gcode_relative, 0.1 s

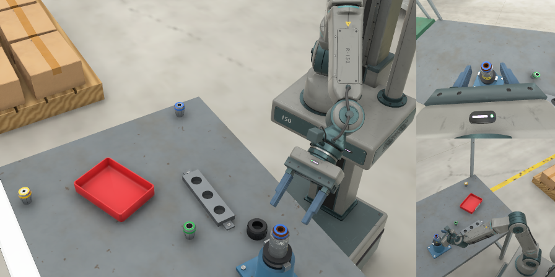R 639 242 232, 83 3 -56, 3 -100 0, 66. Base. Camera 1307 595 1096, -56 -48 -67, -65 76 0

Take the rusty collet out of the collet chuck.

G91 G1 X1.5 Y-0.2 Z-1.9
